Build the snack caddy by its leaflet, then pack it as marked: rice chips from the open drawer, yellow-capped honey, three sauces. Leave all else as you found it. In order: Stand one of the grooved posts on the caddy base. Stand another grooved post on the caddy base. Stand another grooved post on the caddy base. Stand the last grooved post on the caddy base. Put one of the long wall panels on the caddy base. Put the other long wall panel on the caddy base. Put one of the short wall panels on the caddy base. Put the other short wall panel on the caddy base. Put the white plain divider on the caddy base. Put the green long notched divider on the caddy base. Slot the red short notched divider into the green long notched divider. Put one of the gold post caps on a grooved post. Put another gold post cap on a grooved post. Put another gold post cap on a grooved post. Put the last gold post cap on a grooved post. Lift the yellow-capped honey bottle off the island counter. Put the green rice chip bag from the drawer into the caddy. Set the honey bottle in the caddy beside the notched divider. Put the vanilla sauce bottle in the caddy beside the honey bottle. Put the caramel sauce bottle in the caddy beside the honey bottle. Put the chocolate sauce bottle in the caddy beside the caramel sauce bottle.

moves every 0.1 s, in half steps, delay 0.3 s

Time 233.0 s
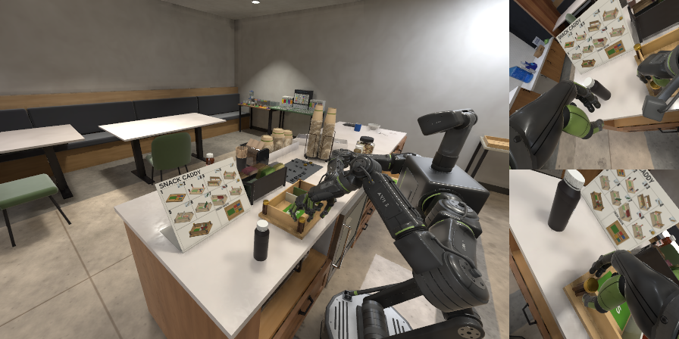C526 R558649442500600499401501516042t515519624i524575625m506576625r490541564l479539558e615601509 L557609399500600501594500465021t515471624i524436625m506435625r490460566l479460560e600591324

R504458505
R508444514
R525442541500502500500e513464536
R539446566500504500500
R546458582500506500500
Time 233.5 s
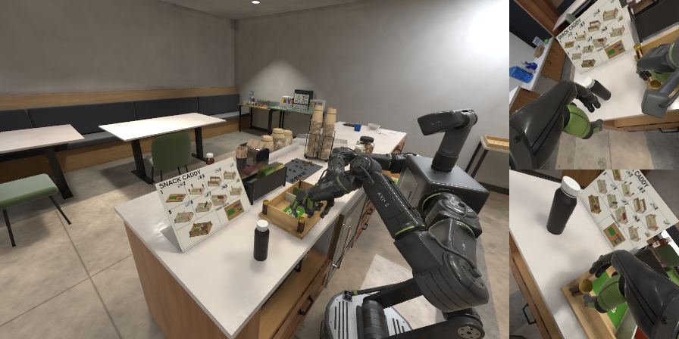C526 R559639444500600499401500516042t515519624i524575625m506576625r490541565l478539559e616597511 L557609399500600501594500465021t515471624i524436625m506435625r490460566l479460560e600591324

R548468590500506500500
R551472591500506500500
R550472589
R550472589501504498500e560484574
R551472591501506498500
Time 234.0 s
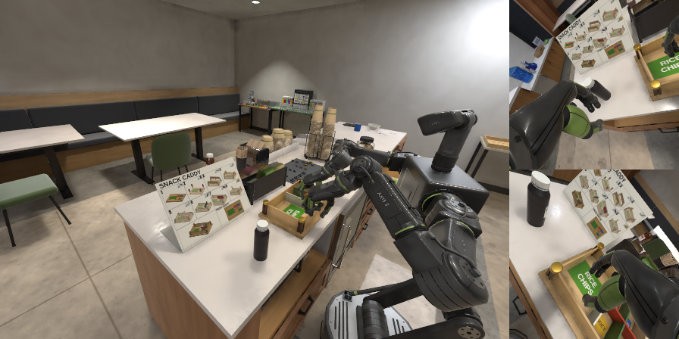C526 R570630464499600499402500521042t515519624i524575625m506576625r490541565l478539559e626592530 L557609400500600501594500465021t515471624i524436625m506435625r490460566l479460560e600591324

R551472591502506499500
R551472591500506500500
R551472591499506498500
R550472589499506498500
R550472589
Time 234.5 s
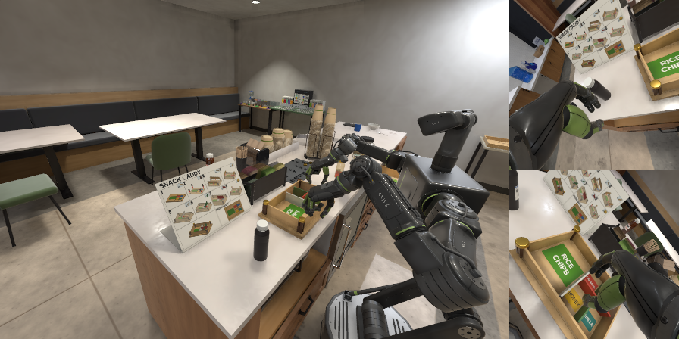C526 R583623489499600500403499526042t515519624i524575625m506576625r490541565l478539559e644590549 L557609399500600501594500465021t515471624i524436625m506435625r490460566l479460560e601591324

R550474589502504499500e594496542
R550474589502506499500
R548472590500506500500
R547472586500506500500
R545474580500506500500
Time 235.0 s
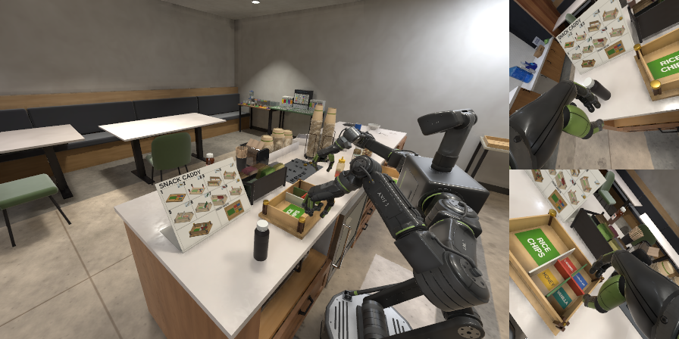C526 R598615516500600500405500531042t515519624i524575625m506576625r490541565l478539559e669590562 L557609400500600500594500465021t515471624i524436625m506435625r490460566l479460560e601591324

R536480564
R527484546
R517490528502502499500
R509492516
R504496507500502500500
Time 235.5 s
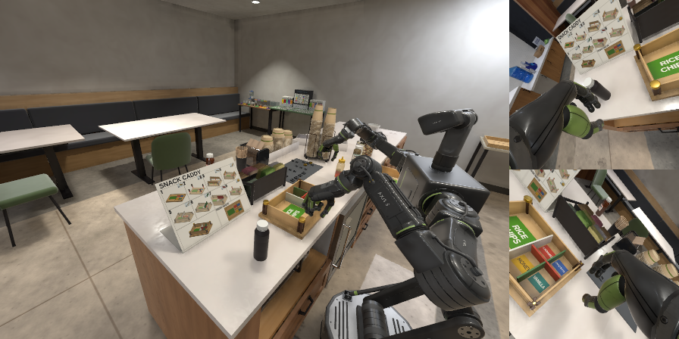C526 R607610533500600500406500534042t515519624i524575625m506576625r490541565l478539559e689591565 L557609400500600500594500465021t515471624i524436625m506435625r490460566l479460560e601591324

hold
R504498499
hold
hold
R502498499
hold
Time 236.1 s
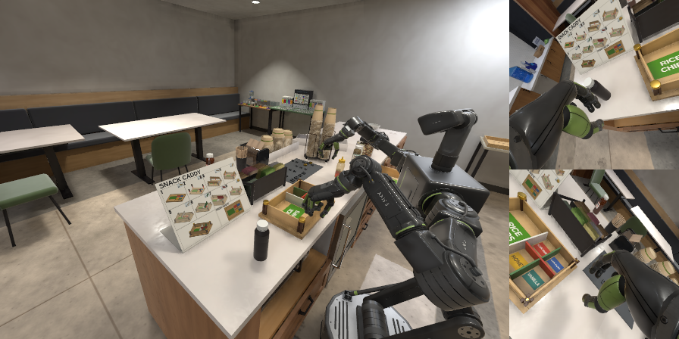C526 R608609536500600500406500535042t515519624i524575625m506576625r490541565l478539559e691591565 L557609400500600500594500465021t515471624i524436625m506435625r490460566l479460560e601591324

hold
hold
R501500498
hold
R501498498
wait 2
B498497501
R502498499 B491489505
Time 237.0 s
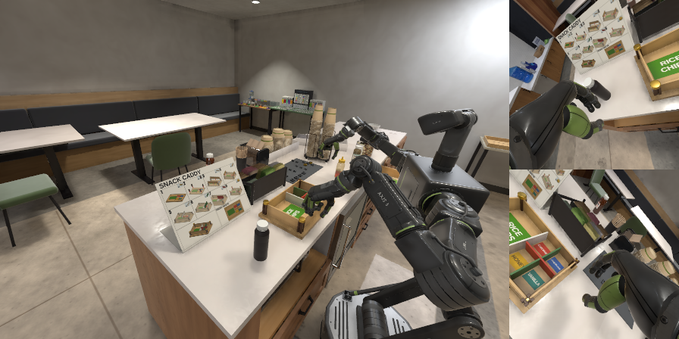C526 R608609535500600500406500535042t515519624i524575625m506576625r490541565l478539559e690592565 L557609400500600500594500465021t515471624i524436625m506435625r490460566l479460560e601591324

B481478509
B472467513
B466459515
B463456517
B464458517
B469463515
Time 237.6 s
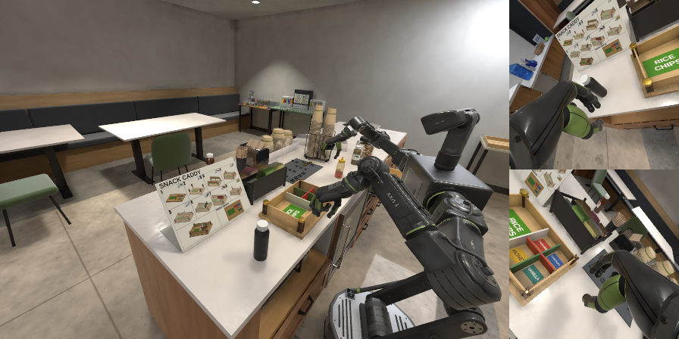C526 R616609540500600500405500532042t515519624i524575625m506576625r490541565l478539559e702592574 L570609402500600501595500468021t515471624i524436625m506435625r490460566l479460560e620591330

B476471512
B485481507
B494491503
B497492502
B495482504
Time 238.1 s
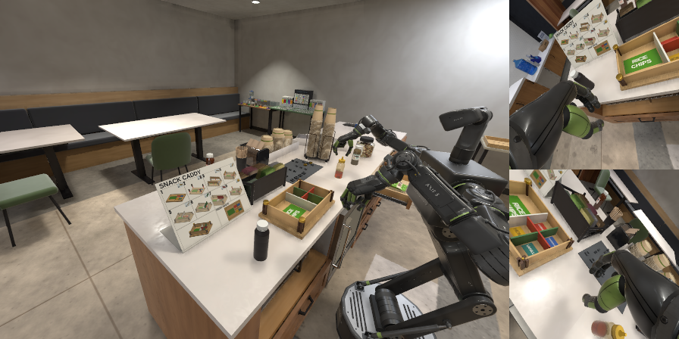C526 R635609551499600500404499527042t515519624i524575625m506576625r490541565l478539559e713591587 L596608411499600500596501473021t515471624i524436625m506435625r490460566l479460560e645591339

B492469507
B489458509
B487450511
B486446512
B486447512
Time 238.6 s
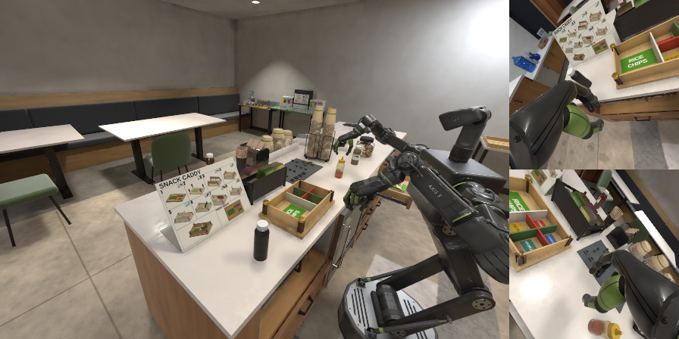C526 R636609556500600501403500525042t515519624i524575625m506576625r490541565l478539559e719592598 L600610416500600501597500475021t515471624i524436625m506435625r490460566l479460560e654591349

B487451511
B489458510
L500500492500500500500 B492467507
B495479504
B498491502
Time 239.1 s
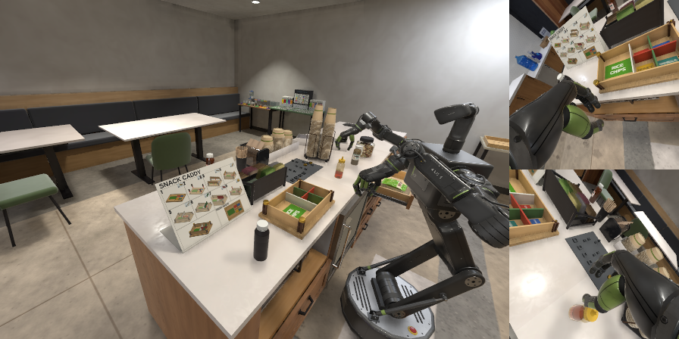C526 R648609582500600499402500521042t515519624i524575625m506576625r490541565l478539559e725591623 L618609440500600500598500480021t515471624i524436625m506435625r490460566l479460560e672591371

hold
hold
hold
hold
hold
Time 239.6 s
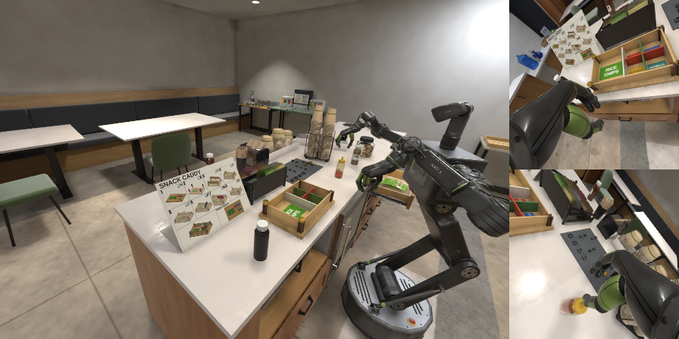C526 R649609585500600500402500520042t515519624i524575625m506576625r490541565l478539559e726591628 L621609443500600500598500480021t515471624i524436625m506435625r490460566l479460560e676591375

hold
hold
hold
hold
R492510523500506500500
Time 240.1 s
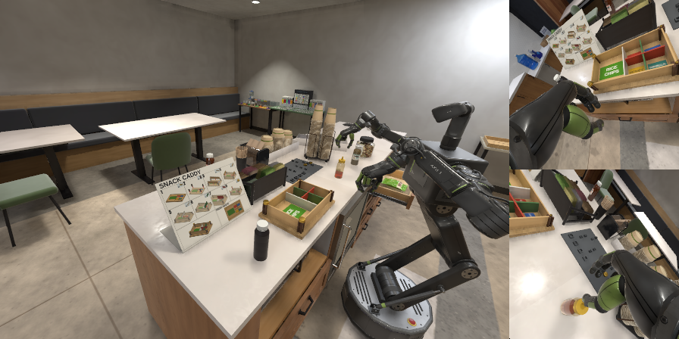C526 R649609586500600500402500520042t515519624i524575625m506576625r490541565l478539559e726592628 L621609444500600500598500480021t515471624i524436625m506435625r490460566l479460560e676591376

R482522549500510500500t500505500i500497500m500498500
R472534573500514500500t500503500m500497500
R463540586500518500500t500507499i500496499m500497499
R461544591500520500500t500499500i500499500m500500501
R461544591501520502500t500499500m500500501
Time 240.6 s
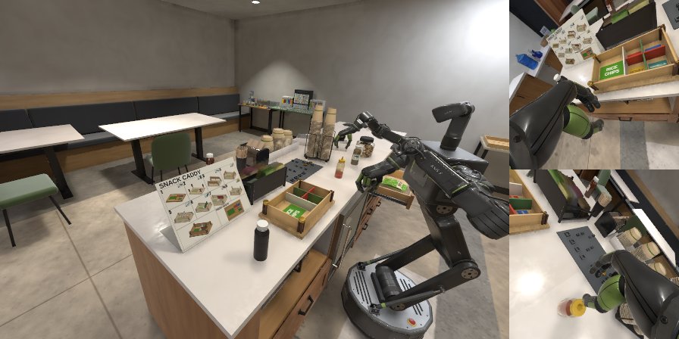C526 R645614595500600500404500526037t515521624i524573625m506574625r490541565l478539559e729593628 L621609444500600500598500480021t515471624i524436625m506435625r490460566l479460560e676591376

R463544591501520502500m500500501
R463542591502522501500
R461542591502522501500
R461542591501520502500
R461544591501520502500e469508495
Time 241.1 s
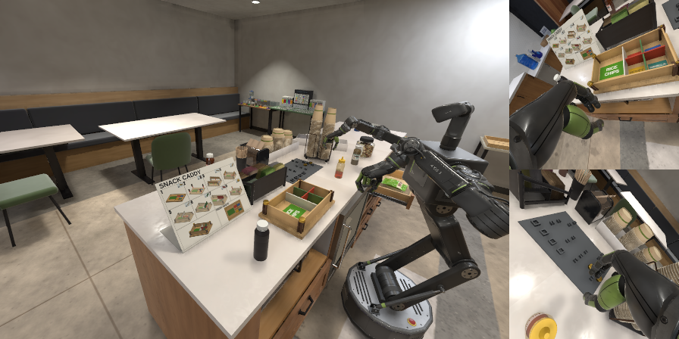C526 R634627620500600500410501544036t515521624i524572625m506573626r490541565l478539559e728597628 L621609444500600500598500480021t515471624i524436625m506435625r490460566l479460560e676591376

R461544591502520501500e462504493
R463546584502518501500
R468552573501516502500
R477562549501512502500
R487568525502506501500
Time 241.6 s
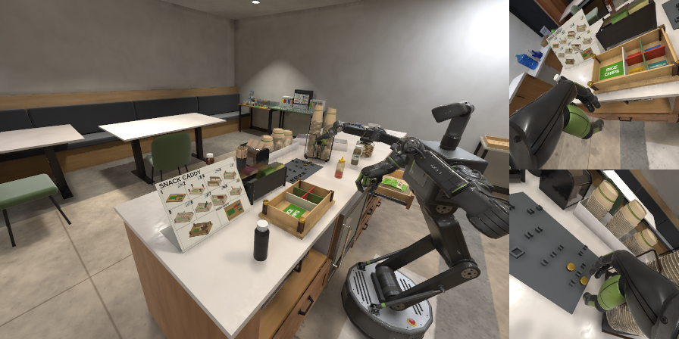C526 R623640646501600500420501560036t515521624i524572625m506573626r490541565l478539559e719600626 L621609444500600500598500480021t515471624i524436625m506435625r490460566l479460560e676591376

R497564509
R500552500
R501534498
R501520498500502500500
R501508498
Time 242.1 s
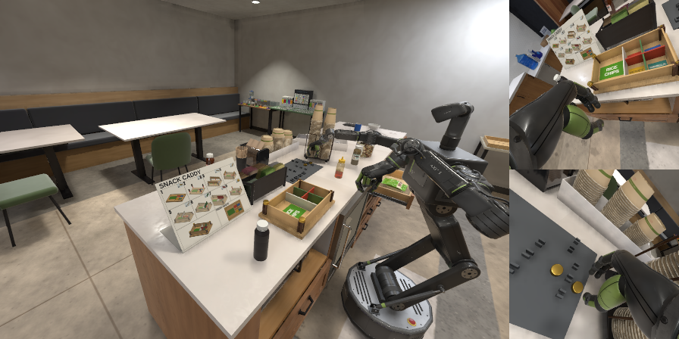C526 R620656653500600500423500564036t515521624i524572625m506573626r490541565l478539559e715605625 L621609444500600500598500480021t515471624i524436625m506435625r490460566l479460560e676591375

R501500498
hold
hold
hold
hold
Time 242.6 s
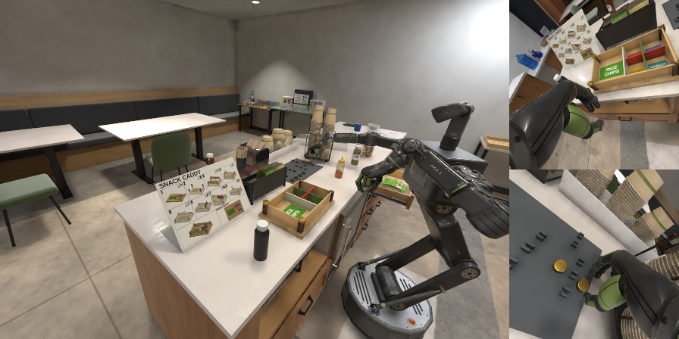C526 R620660653500600500424500565036t515521624i524572625m506573626r490541565l478539559e714606624 L621609444500600500598500480021t515471624i524436625m506435625r490460566l479460560e676591375

hold
R502496499
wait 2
R499512496
R496526495
R498528494
R501522496
R502514499
R502510499
hold
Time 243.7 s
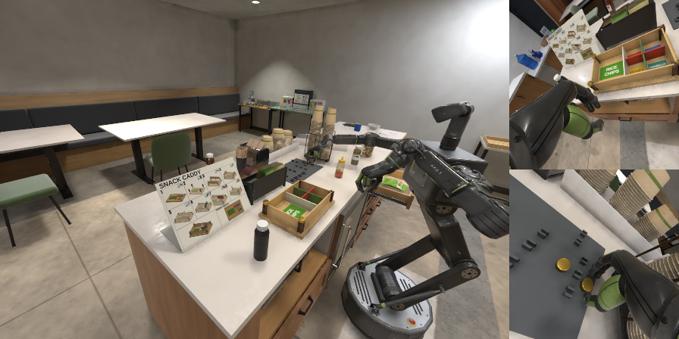C526 R619665652500600500424500565036t515521624i524572625m506573626r490541565l478539559e713608624 L621609444500600500598500480021t515471624i524436625m506435625r490460566l479460560e676591376

hold
hold
Rt500504501i500495500m500494500
hold
Rt500505500i500495500m500494500
Rt500506500i500495500m500494500
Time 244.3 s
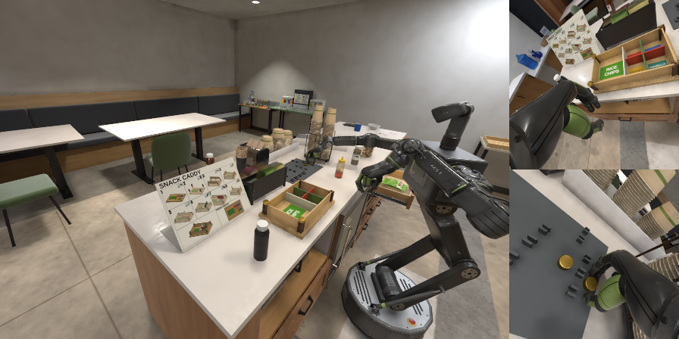C526 R619668652500600500424500565036t515521624i524572625m506573626r490541565l478539559e713609624 L621609444500600500598500480021t515471624i524436625m506435625r490460566l479460560e676591376

Rt500506500i500495500m500494500
Rt500501500i500499500m500498500
Rt501509498i499496499m500496498
Rt501518494i499493497m499492496r500500497l501501498
Rt502524492i499490497m499489495
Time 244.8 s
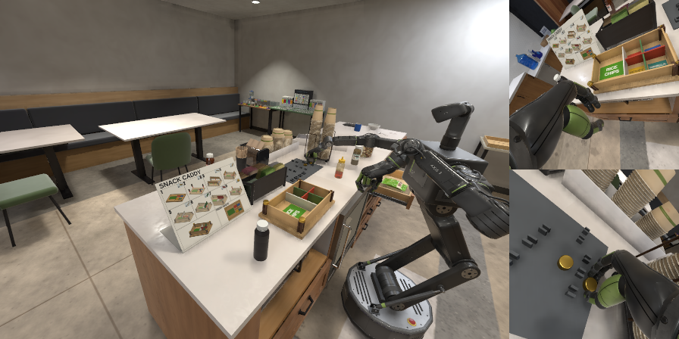C526 R619667652500600500424500565025t515526625i524566626m506565627r490541565l478539559e713609624 L621609444500600500598500480021t515471624i524436625m506435625r490460566l479460560e676591375

Rt502522493i499490497l501501497
Rt502522493i498488497m500488495r500500497
Rl501500498
Rr500500497l500500498
hold
